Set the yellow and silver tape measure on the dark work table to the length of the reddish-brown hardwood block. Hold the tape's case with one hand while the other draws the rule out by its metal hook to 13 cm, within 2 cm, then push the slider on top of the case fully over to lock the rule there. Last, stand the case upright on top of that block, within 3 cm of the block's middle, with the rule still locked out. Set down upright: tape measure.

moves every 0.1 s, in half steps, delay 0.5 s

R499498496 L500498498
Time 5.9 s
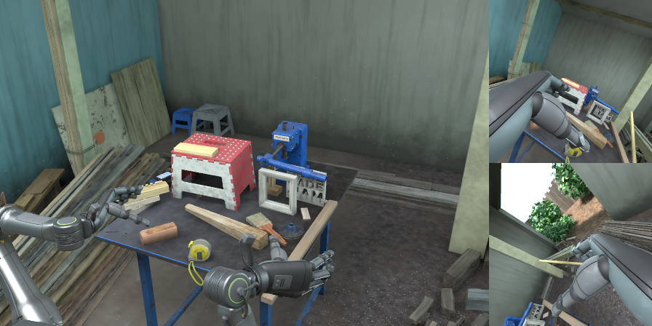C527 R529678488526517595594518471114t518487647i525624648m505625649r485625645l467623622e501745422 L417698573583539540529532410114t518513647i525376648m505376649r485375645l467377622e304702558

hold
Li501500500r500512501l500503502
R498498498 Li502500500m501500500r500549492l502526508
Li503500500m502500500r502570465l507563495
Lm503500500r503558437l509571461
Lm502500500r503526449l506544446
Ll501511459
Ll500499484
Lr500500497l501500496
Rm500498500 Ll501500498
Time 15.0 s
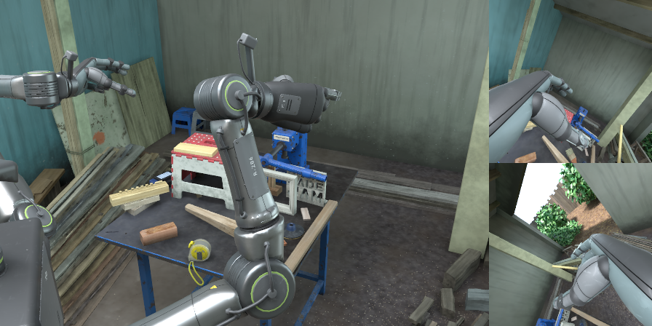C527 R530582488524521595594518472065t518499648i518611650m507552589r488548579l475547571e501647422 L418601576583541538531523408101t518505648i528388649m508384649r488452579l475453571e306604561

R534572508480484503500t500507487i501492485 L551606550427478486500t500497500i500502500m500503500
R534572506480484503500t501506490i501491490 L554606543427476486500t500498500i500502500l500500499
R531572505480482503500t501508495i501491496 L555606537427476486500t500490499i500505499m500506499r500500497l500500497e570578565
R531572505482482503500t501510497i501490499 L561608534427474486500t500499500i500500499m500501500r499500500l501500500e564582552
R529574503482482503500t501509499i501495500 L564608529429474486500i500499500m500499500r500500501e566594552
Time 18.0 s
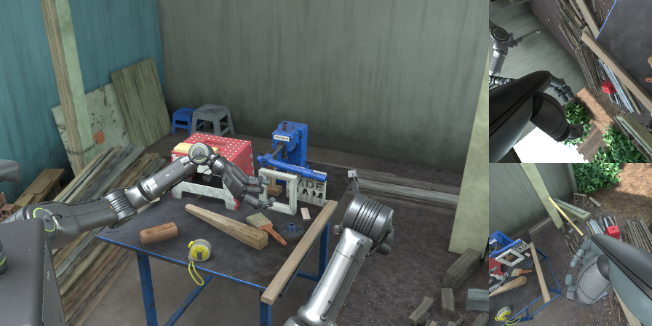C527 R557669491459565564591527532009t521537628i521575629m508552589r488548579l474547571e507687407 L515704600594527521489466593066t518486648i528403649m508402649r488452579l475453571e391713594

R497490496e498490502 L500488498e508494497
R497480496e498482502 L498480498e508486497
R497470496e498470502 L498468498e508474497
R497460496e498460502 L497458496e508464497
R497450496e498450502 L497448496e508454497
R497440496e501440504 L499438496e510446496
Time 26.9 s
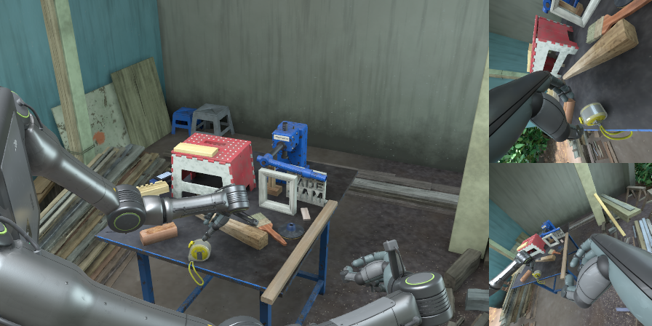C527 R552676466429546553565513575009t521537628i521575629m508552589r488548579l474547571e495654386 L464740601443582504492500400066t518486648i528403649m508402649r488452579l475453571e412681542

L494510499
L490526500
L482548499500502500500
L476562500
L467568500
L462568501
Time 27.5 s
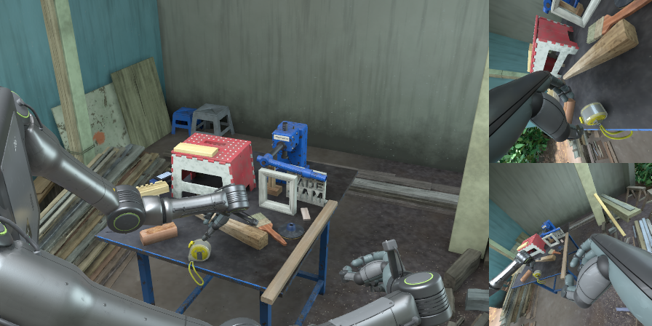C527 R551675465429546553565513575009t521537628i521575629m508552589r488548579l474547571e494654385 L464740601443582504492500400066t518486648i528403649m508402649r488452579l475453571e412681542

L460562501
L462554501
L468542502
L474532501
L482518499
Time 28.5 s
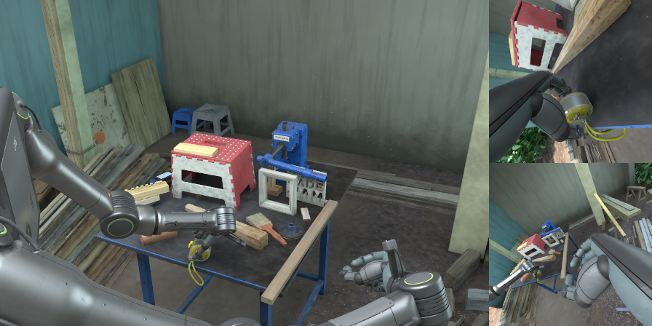C527 R551675465429546553565513575009t521537628i521575629m508552589r488548579l474547571e494654385 L454760602443582505491500400066t518486648i528403649m508402649r488452579l475453571e407685540

Lt500495500i500505500m500505500
Li500505500
Lt500496500i500505500m500505500
Lt500496500i500505500m500505500
Lt500496500i500505500m500505500
Lt500496500i500505500m500505500
Lt500496500i500505500m500505500
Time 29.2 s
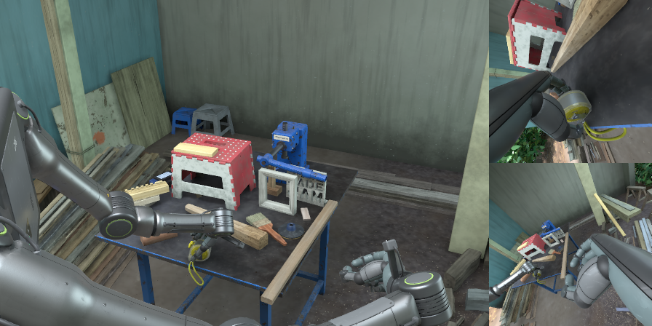C527 R551675465429546553565513575009t521537628i521575629m508552589r488548579l474547571e494654385 L453762602443582505491500400062t518484648i528405649m508404649r488452579l475453571e407685540

Lt500496500i500505500m500505500
Lt499495500i500505500m500505500
Lt499495500i500505500m500505500
Lt500495500i500505500m500505500
Lt500498500i500501500m500501500
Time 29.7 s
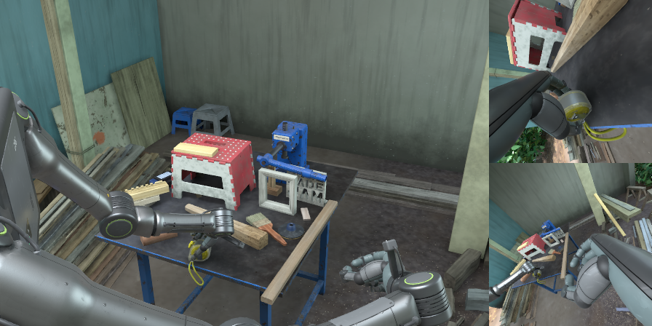C527 R551675465429546553565513575009t521537628i521575629m508552589r488548579l474547571e494654385 L453762602443582505491500400047t518478648i528413649m507412649r488452579l475453571e407685540

Lt501484496i499506498m500505498r500500498l500500498
Lt503470491i498513496m499511495r500500496l500500497
Lt504462486i498518494m499516493
Lt503465487i498519494m499517493r500500496l501499497
Lt503468489m500516494r500500497l501499497
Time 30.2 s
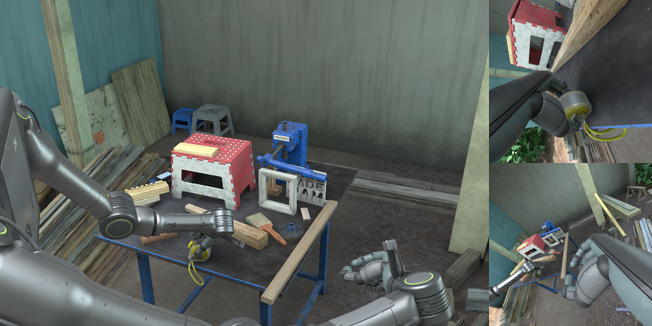C527 R551675465429546553565513575009t521537628i521575629m508552589r488548579l474547571e494654385 L453762602443582505491500400036t518473649i528419650m507419649r488452579l475453571e407685540

L500494498t502476493i498515496m500513496r500500497l501499497
L500480498t502475493r500499497l500500497
L500460498r500499497l500500497
L499430496500504500500r500499497
L502406489496508501500r499499497l500499498
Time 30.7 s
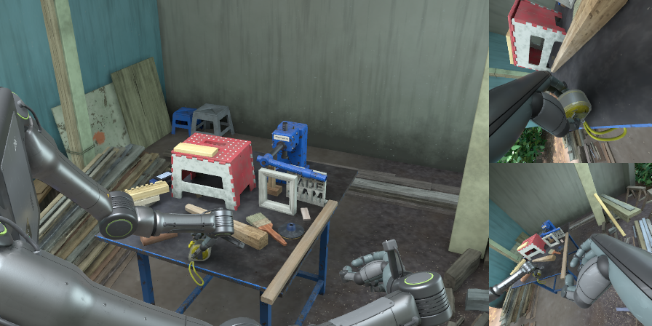C527 R551675465429546553565513575009t521537628i521575629m508552589r488548579l474547571e494654385 L453762602443582505491500400032t518469647i528419649m507420649r488452575l475453568e407685540

L509398472486524500500t502473492m499513495l500499498
L520404454476540502500t502469490i498517495m499515494r499499498
L530426438466554504500t503466488i498519494m499517493r500498499l500499499
L535444431462562505500t503464487i498520494r500498499
L536458427460566505500
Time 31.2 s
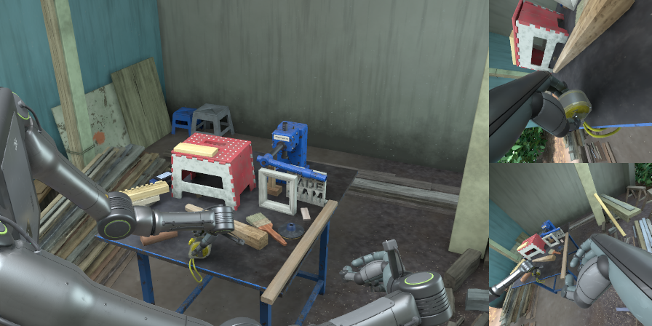C527 R551675466429546553565513575009t521537628i521575629m508552589r488548579l474547571e494654385 L453757602443582505491500400033t518470648i528420649m508420649r489451570l475452563e404686541

L536464425460568505500
L538466424458570505500
L538466424458570505500
L538466424458568505500
L538466424458568503500
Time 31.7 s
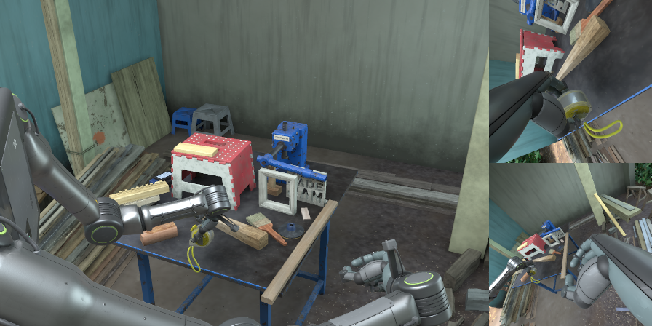C527 R551675465429546553565513575009t521537628i521575629m508552589r488548579l474547571e494654385 L457740594443582508465485408032t518470648i528420649m507420649r488449567l474451561e396690540

L540464426458568503500
L540464426458568503500
L538464426458568503500
L538464424458568503500
L538462424460570501500
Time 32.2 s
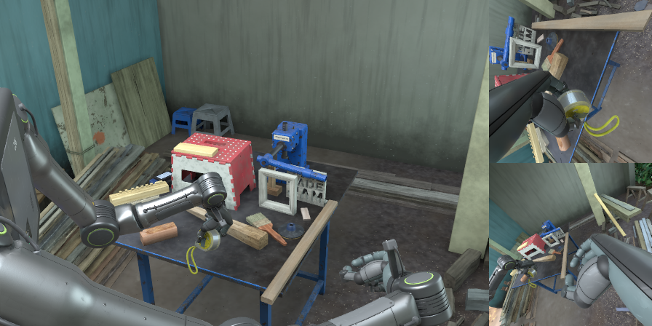C527 R551675465429546553565513575009t521537628i521575629m508552589r488548579l474547571e494654385 L465734580444582512429461441032t518469648i528420649m507420649r488449567l474450561e394691539

L539460422461570497500
L539460422464570492500
L539458420465570488500
L537458421468570481500
L537456421471570475500
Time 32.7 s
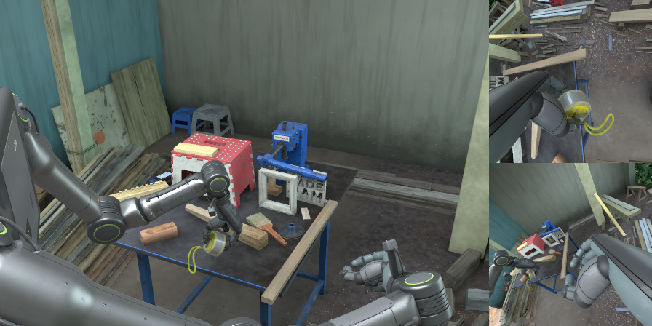C527 R551675465429546553565513575009t521537628i521575629m508552589r488548579l474547571e494654385 L472728565448584514415449492032t518469648i528420649m507420649r488449567l474450561e398688541

L537456421474568468500
L535456423475566464500
L536456425478564457500
L534458429480562453500
L533460431481558450500
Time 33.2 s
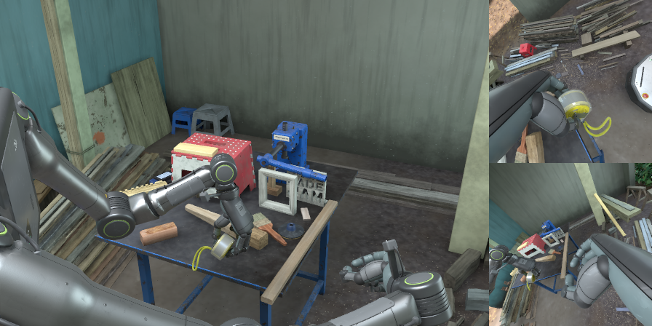C527 R551675465429546553565513575009t521537628i521575629m508552589r488548579l474547571e494654385 L481720550460590517422457545032t518469648i528420649m507420649r488449567l474450561e405686541

L531462434481556449500
L531462434481556447500t502465488
L531462436482556444500
L531462436482554444500
R494498499 L532464438482554444500
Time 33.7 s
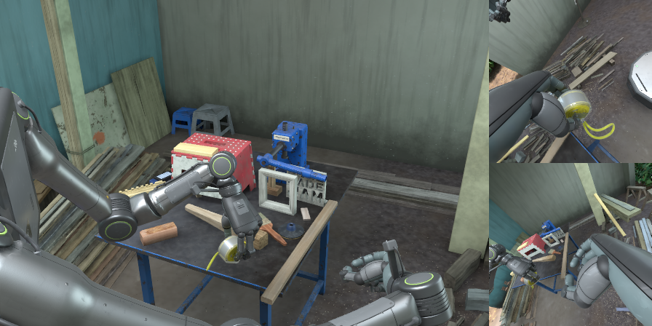C527 R551675465429546553565513575009t521537628i521575629m508552589r488548579l474547571e494654385 L489713535492599514445484582032t518469648i528420649m507420649r488449567l474450561e406686539

R485504507 L532466438483554446500
R472512515 L534466439483554446500
R458522528 L534466441483554446500
R449528533 L536466441482556444500
R444532538 L536468441482556444500
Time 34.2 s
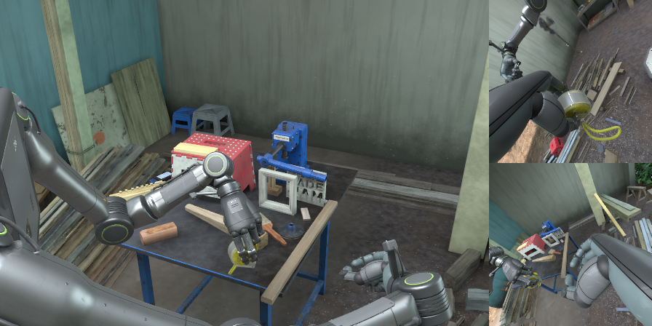C527 R551675465429546553565513575009t521537628i521575629m508552589r488548579l474547571e494654385 L498705521531595497480509598032t517470648i528420649m507420649r488449567l474450561e404688537

R442532539 L537470443483554446500
R442532539 L534472447486548452500
R444532538 L531476454489542457500
R442532539 L522480464490532467500
R444530538 L516484473494522477500
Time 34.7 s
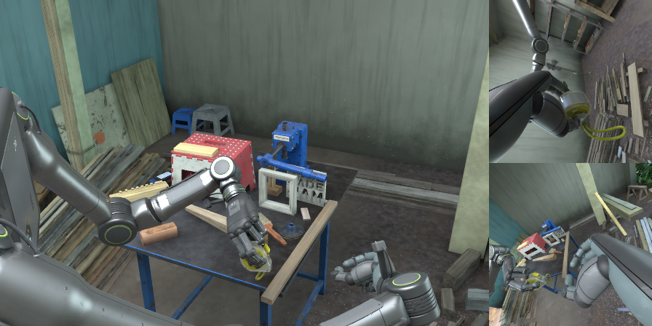C527 R546679469429546553565513575009t521537628i521575629m508552589r488548579l474547571e490659387 L506698508558576469524520595032t518470648i528420649m507420649r488449567l474450561e408687535

R458522528 L505490485496512487500
L503492493499506494500
hold
hold
hold
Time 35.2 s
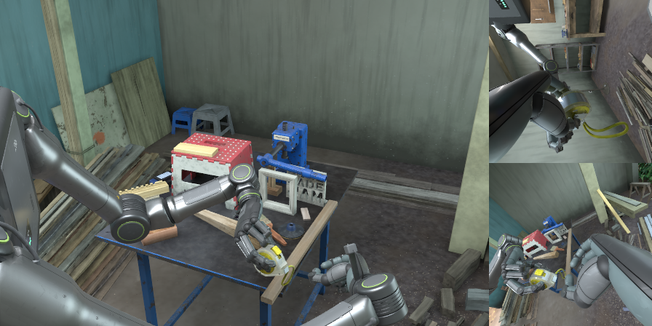C527 R536686477429546553565513575009t521537628i521575629m508552589r488548579l474547571e482669391 L513692496564550442559516579032t518470648i528420649m507420649r488449567l474450561e418682532

hold
hold
hold
L496498499
hold
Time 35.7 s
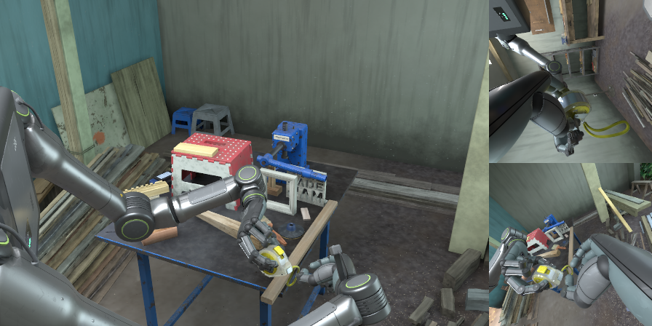C527 R531689481429546553565513575009t521537628i521575629m508552589r488548579l474547571e477672393 L515691494563546437565514575032t518470648i528420649m507420649r488449567l474450561e420681531

L496498499
hold
hold
R487504506
R478510512
R478510512
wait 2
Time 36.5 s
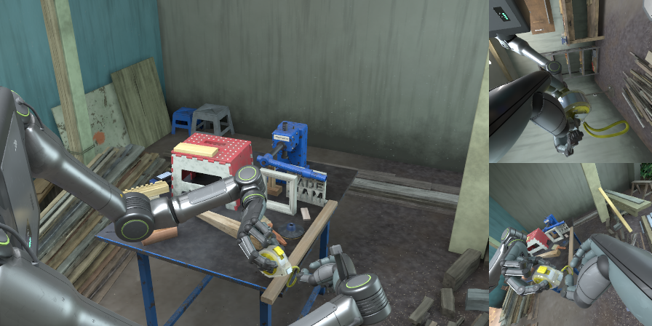C527 R531689481429546553565513575009t521537628i521575629m508552589r488548579l474547571e478672393 L515691494563546437564514575032t518470648i528420649m507420649r488449567l474450561e420681531

hold
R498498498
hold
R490502504
R478508512500500498500
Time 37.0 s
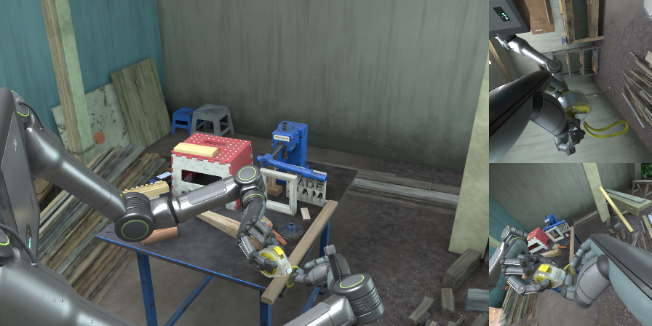C527 R528690483429546553565513575009t521537628i521575629m508552589r488548579l474547571e475674394 L514691494563546437564514575032t518470648i528420649m507420649r488449567l474450561e420681531

R467514520499500496500
R460518525499502496500
R462516525
R467516520
R476510514
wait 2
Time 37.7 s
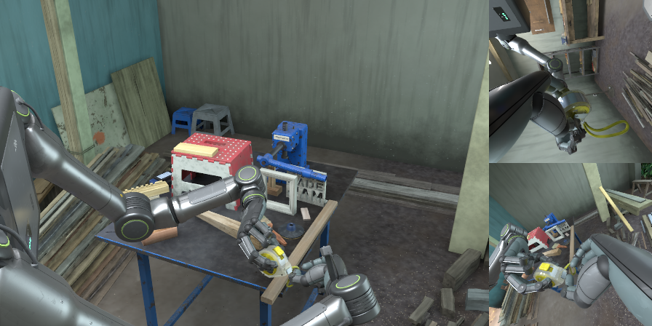C527 R526692484429546553565513575009t521537628i521575629m508552589r488548579l474547571e473676395 L515691494563546437564514575032t518470648i528420649m507420649r488449567l474450561e420681531

hold
Rt500499501
Rt500502500i500497500
Rt500504500i501495500
hold
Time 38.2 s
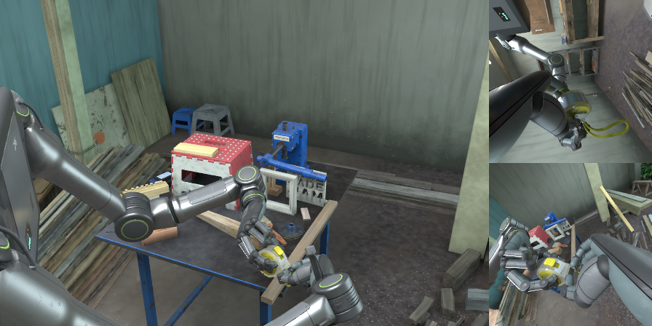C527 R520695488430547554566512574009t521537627i521575629m508552589r488548579l474547571e468679398 L514691494563546437564514575032t518470648i528420649m507420649r488449567l474450561e420681531

Ri500501500
hold
Rt500502501
Rt500502501
hold
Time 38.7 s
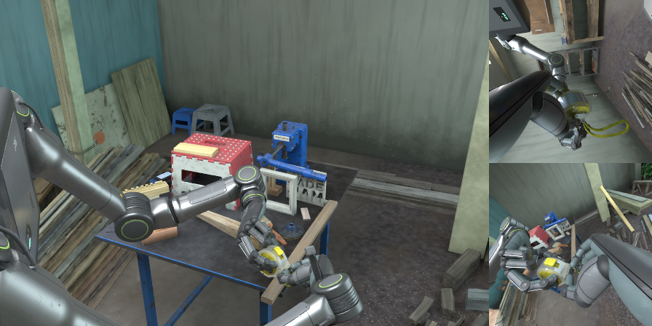C527 R520695488430547554566512574007t521538628i521574630m508552589r488548579l474547571e468679398 L514691494563546437564514575032t518470648i528420649m507420649r488449567l474450561e420681531

Rt500503500
hold
Rt500500499i500497499l501500499
Rt501506496i501492496m500500497r500500497l501500497
Rt502511494i503487494m500500496r500500496
Rt502514493i503486493m500500496l501500497 Lt504465488i497520493m499518492
Rm500500496r500500497l501501497
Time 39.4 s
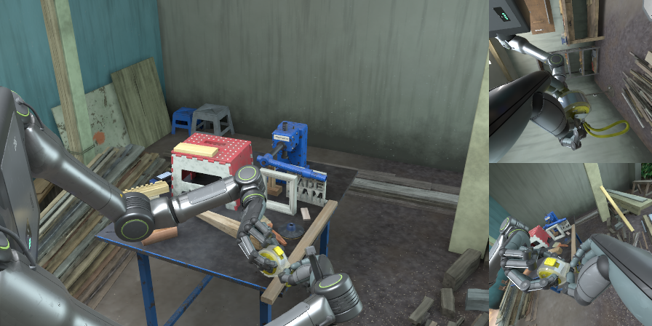C527 R520695488430547554566512574003t520543628i521575630m508552589r488548579l474547571e468679398 L514691494563546438564514575032t518470648i528420649m507420649r488449567l474450561e420681531

Rm500500496r500500497l501501497
Rm500500496r500500497l500500497
Rm500500496r500501497l500500497
Ri502485493m500500496r500501497
Rm500500497r500501497l500501497
R498498498m500501497r500501497
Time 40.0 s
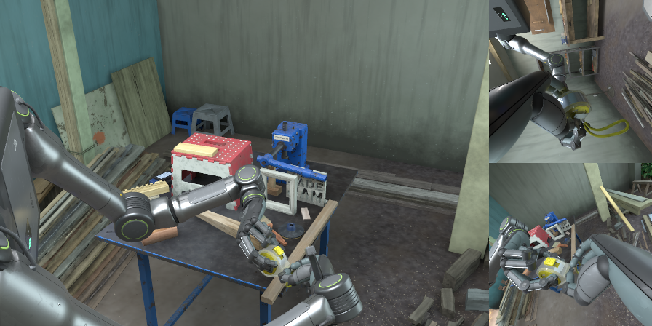C527 R520695488430547554566513574003t521543627i522574630m508552583r488548574l475547567e468679398 L514691494563546438564514575032t518470648i528420649m507421649r488449567l474450561e420681531

R505492493
R516486485m500501498r499501498l500501499
R530476473
R546468462
R555460454i502486492r500502499 Lt502465488m500517493
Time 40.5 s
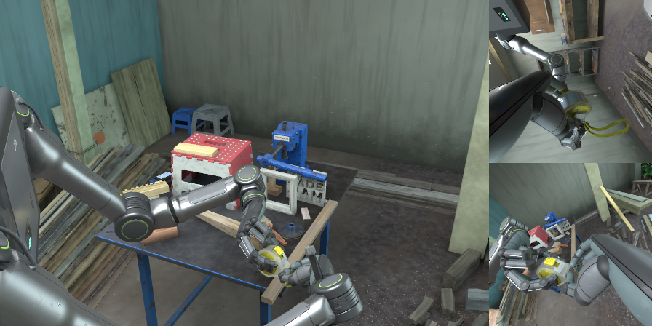C527 R520695488430547554566513574003t521542628i522574630m508552577r489549569l475548562e468679398 L514691494563546438564514575032t519470648i528420649m507421648r488449567l474450561e420681531

R559456451
R560456449
R560456449
R560456449
R559458451
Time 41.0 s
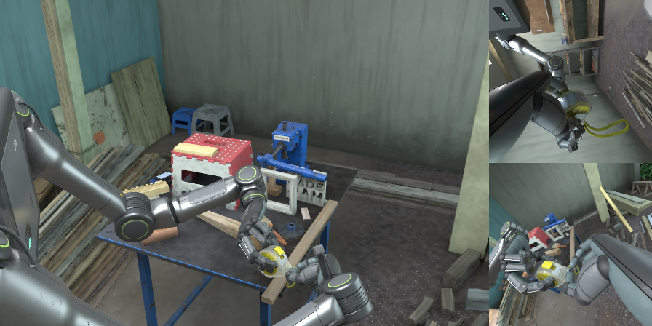C527 R525692485430547554565512575003t521542628i522574630m508553575r488550567l474549561e471677396 L515691494563545437565514575032t518470648i527420649m507421648r488449567l474450561e420681531

R549462457
R539468467
R523478478
hold
R503494493
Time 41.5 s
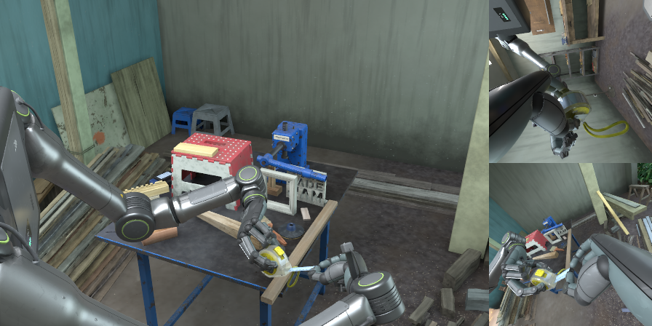C527 R537684475430547554565512575004t521542628i521574630m508553575r488551566l474549561e481669390 L515691494563546437565514575032t517470648i528420649m508420648r488449567l474450561e421681531

hold
hold
hold
Lt505465488r499501506
hold
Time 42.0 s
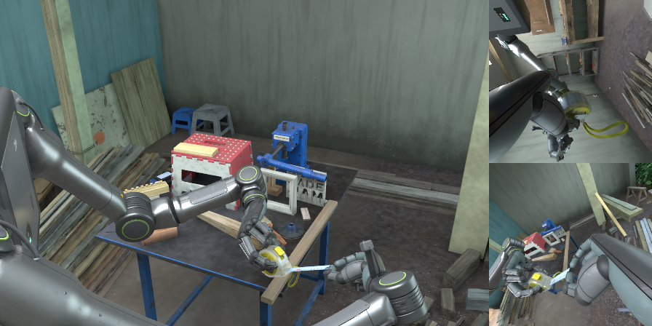C527 R543679470430547554566512575004t521542628i521574630m508553575r488551566l474549561e488663387 L515691494563546437565514575032t516470648i528421649m508420648r488449567l474450561e421681531

Lr499501507
Lr499500507
Lr499500507
Lr499499508
Lr500499508
Lr500498508
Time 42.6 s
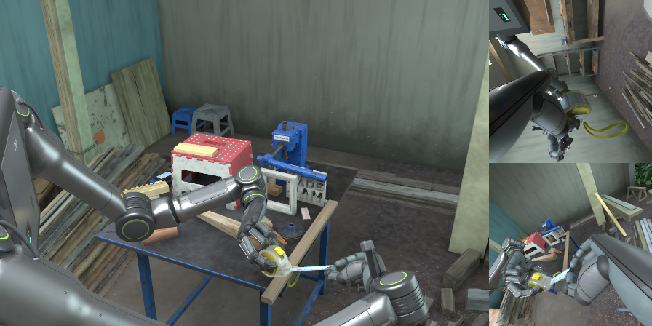C527 R544679470430547554566512575004t521542628i521574630m508553575r488551566l474549561e488663386 L515691494563546437565514575032t517470648i528421649m508420648r487450572l474451561e421681531

Lr500498508
hold
hold
Lr501505500
Lr500497507
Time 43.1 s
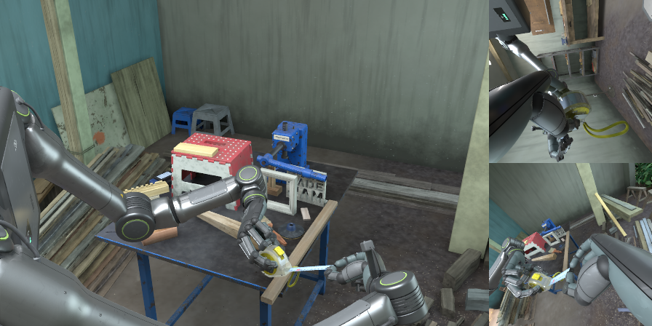C527 R544679470430547554566512575004t521542628i521574630m508553575r488551566l474549561e488663386 L515691494563546437565514575032t517470648i528421649m508420648r487449584l474451561e421681531

Lr500496508
Lr499496508
Lr499495508
Lr500495508
Lr500495507
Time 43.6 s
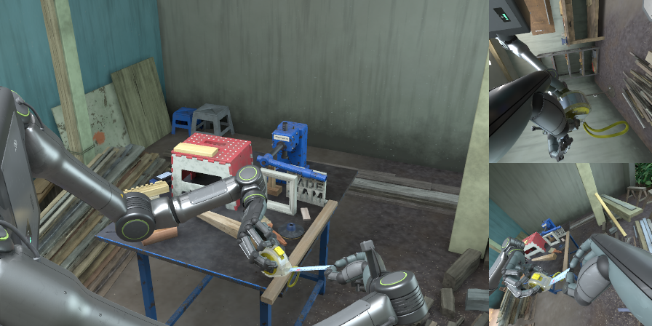C527 R544679470430547554566512575004t521542628i521574630m508553575r488551566l474549561e488663386 L515691494563546437565514575032t517470648i528421649m508420648r487450591l474450561e421681531

Lr501496506
Lr500499505
Lr500500504
Lr500500504
Lr500500504
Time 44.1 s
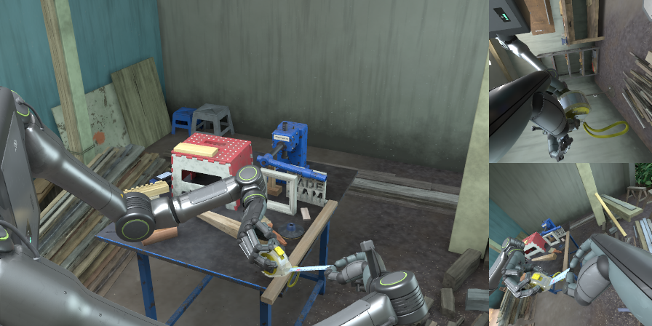C527 R544679470430547554566512575004t521542628i521574630m508553575r488551566l474549561e488663386 L515691494563546437565514575032t517470648i528421649m508420648r486442605l474450561e421681531

Lr500499504
Lr500499504
Lr500498505
hold
hold
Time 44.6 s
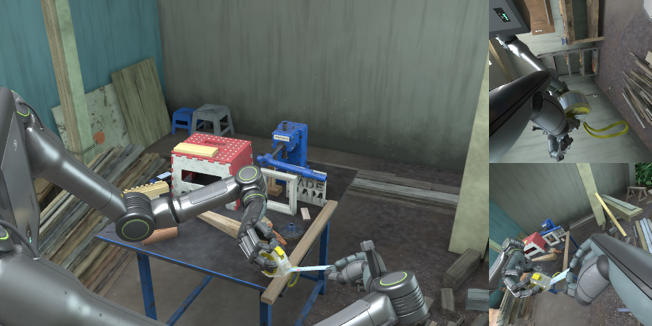C527 R544679470430547554566512574004t521542628i521574630m508553575r488551566l474549561e488663386 L515691494563546437565514575032t517470648i528421649m508420648r486440612l474450561e421681531

Lr500499504
Lr500497505
Lr500490507
hold
Lr501490507
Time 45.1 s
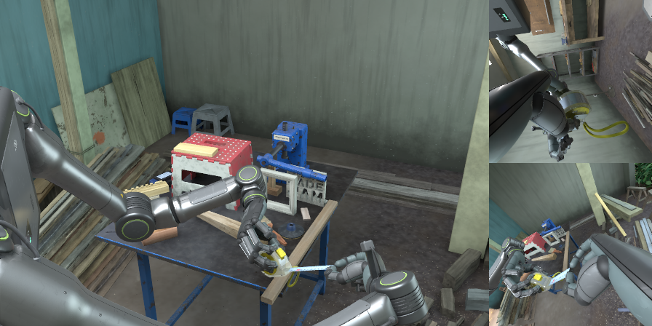C527 R544679470430547554566512574004t521542628i521574630m508553575r488551566l474549561e488663386 L515691494563546437565514575032t517470648i528421649m508420648r486438619l474450561e421681531

Lr501490506
Lr500490506
Lr499490506
Lm499519492r498490506
hold
hold
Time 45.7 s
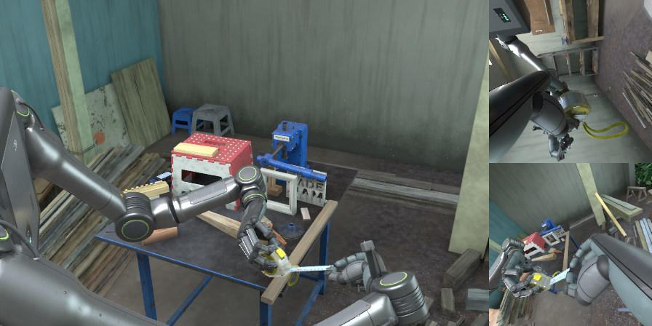C527 R544679470430547554566512574004t520542629i521574630m508553575r488551566l474549561e488663386 L515691494563545437565514575032t516469648i528420649m508419649r487435621l474450561e420681531

hold
Rt501508496i501493497 Lt503485497i500505499m499506498r502524466l501503509
Rt501500500i500499500 L496498501t505472492i499512497m499513495r503524456l501502507
Rt500499500i500501500 Lt506460486i498518495m499518493l500500502
Li497519494l500500497
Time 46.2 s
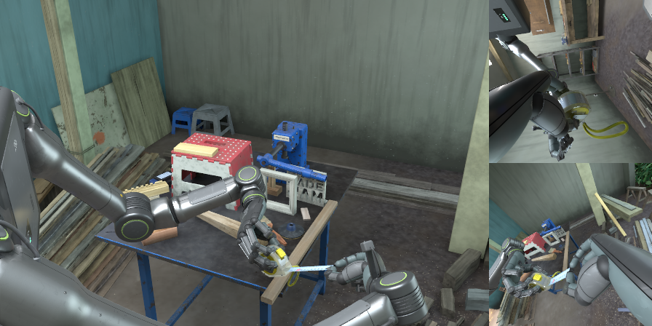C527 R544679470430547554566512574004t520542629i521574630m508553575r488551566l474549561e488663386 L515691494563545437565514575032t515470648i528420649m508420649r485428622l474450561e420681531

Rt500494500i500504500m500499505r500499502l501498502 Lt503462486r500500496l500499497
Rt500493500i499504500m500498508r500497507l501497504 Lr500500496l500499497
Rm500498509r500498505l500498506
Ri500500499m500500507r500497505l500499504 Lr500500496l500499497
R501494496i500499500m500501505r500498504
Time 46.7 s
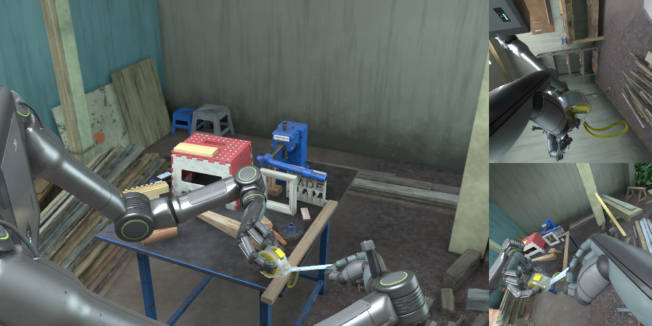C527 R544679470430547554566512574004t520542628i521574630m508553575r488551566l474549561e488663386 L514691494563546437565514575032t518469648i529419649m508419649r488452580l475452566e420681531

R512486488m500501504l501500502 Lr500500497
R528476475r500500503l501500502 Lr500500497
R544466462l501500502
R555460454r500501502l500500502 L494498503500498502500t503462486r500499497
R560456451l500500502 L488500510501492508500
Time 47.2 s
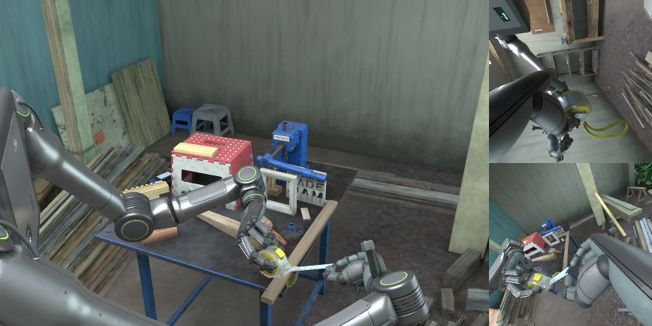C527 R544679470430547554566512574012t520535628i521577630m508551585r488547574l474546567e488663386 L514691494563546438564514575032t517469648i528419649m508419649r488452574l474451561e420681531

R555456456r500501501 L478504524505484517500r500499497
R544462462 L466506538507474527500
R528472473 L454510553510464537500t503462486r499499498
L444514564512456547500
L440516573513450553500
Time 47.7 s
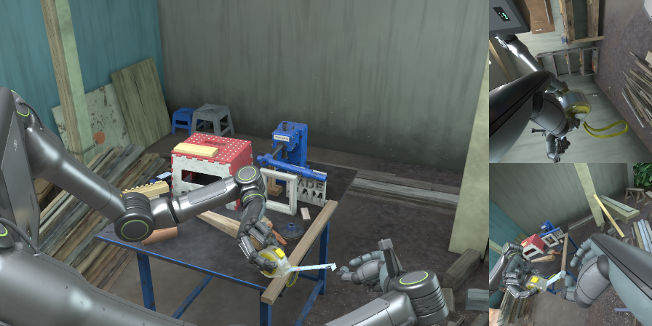C527 R551674464430547554566512574012t520535629i521577630m508552588r488547578l474546570e493657384 L514691494563546438564514576032t517469648i528419649m508419649r489451570l474451561e420681531

R498496498 L438516578514448554500t502462486r500498499
L439518580514446556500
L438518578514446556500
L441520579516446558500
L441522579516446558500
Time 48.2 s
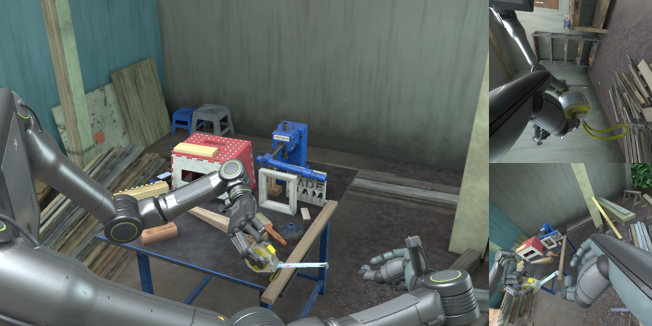C527 R559669458430547554566512575012t520535629i521577630m508552588r488548578l474546571e500646383 L507695504562564455542521588032t517469648i528419649m508419649r488450567l474451561e411685535

L443522579516446558500
L443522581514446556500
L443524581514446556500
L443524583516446558500
L445526583516446558500
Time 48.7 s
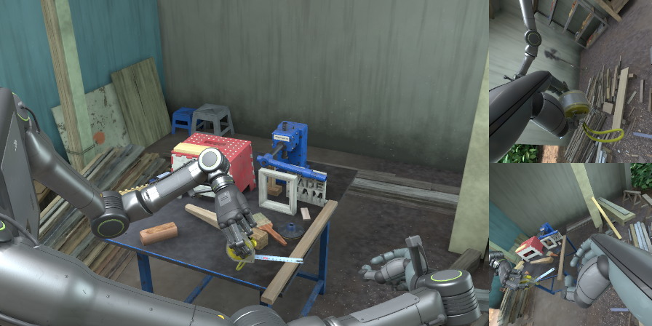C527 R560669458430547554566512574012t520535628i521577630m508552588r488548578l474546571e500645383 L494700522543589484498519598032t515469648i528420649m508419649r488449567l474451560e400687544

L446526585516446558500
L446526585517444554500
L444524587519442551500
L442524587520438547500
L440524588522436543500
